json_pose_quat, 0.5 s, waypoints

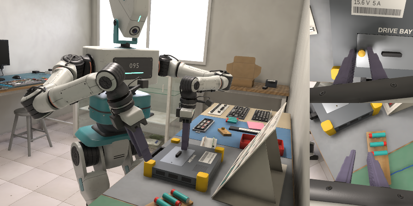R 547 -212 152, 5 42 -91, 99 -11 0, 28. L 390 108 59, 0 0 -100, 64 -77 0, 28. Base. Camera 1172 -663 492, -77 59 -23, 60 80 5
{"right": {"position": [0.547, -0.212, 0.152], "rotation": [0.145, -0.728, -0.650, -0.161], "gripper": 0.028}, "left": {"position": [0.390, 0.108, 0.059], "rotation": [0.000, -0.940, -0.342, -0.001], "gripper": 0.028}, "base": [0.000, 0.000, 0.000]}

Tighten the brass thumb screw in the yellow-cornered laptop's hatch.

{"left": {"rotation": [0.000, -0.720, -0.694, -0.001], "gripper": 0.013}}
